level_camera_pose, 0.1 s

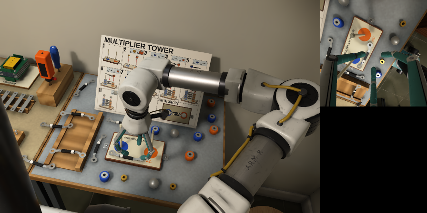R -11 765 497, 1 100 4, -24 4 -97, 48, tips 0 -32 200, 25 15 199, -26 15 200. Base. Camera 870, 6 74 67, 100 -9 0
R497691374501600504476504403048t500500500i500500500m500500500 B500500500

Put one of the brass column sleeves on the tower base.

R514695365500600501474501404048t500501500
